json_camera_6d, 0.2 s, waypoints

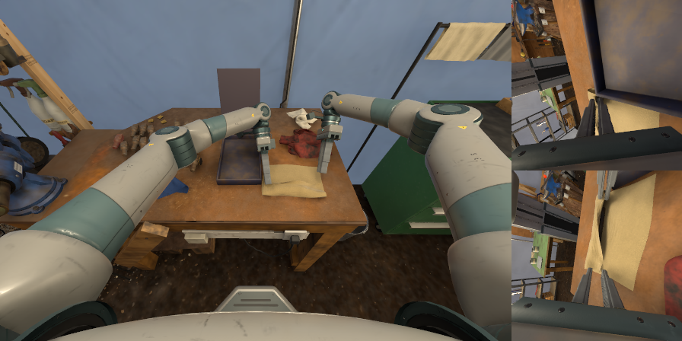R 260 -3 695, -14 99 10, 1 -10 100, 22. L 47 41 691, 13 99 9, 1 -9 100, 7. Base. Head 0 50. Camera 639, 0 -64 -77
{"right": {"position": [0.260, -0.003, 0.695], "rotation": [-0.990, -0.142, -0.004, 0.010, -0.096, 0.995], "gripper": 0.022}, "left": {"position": [0.047, 0.041, 0.691], "rotation": [-0.991, 0.130, 0.018, 0.007, -0.087, 0.996], "gripper": 0.007}, "base": [0.000, 0.000, 0.000], "head": [0.001, 0.873]}

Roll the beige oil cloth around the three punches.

{"right": {"position": [0.260, -0.003, 0.695], "rotation": [-0.990, -0.141, -0.003, 0.010, -0.096, 0.995], "gripper": 0.022}, "left": {"position": [0.046, 0.040, 0.692], "rotation": [-0.991, 0.130, 0.018, 0.007, -0.087, 0.996], "gripper": 0.024}, "base": [0.000, 0.000, 0.000], "head": [0.004, 0.873]}
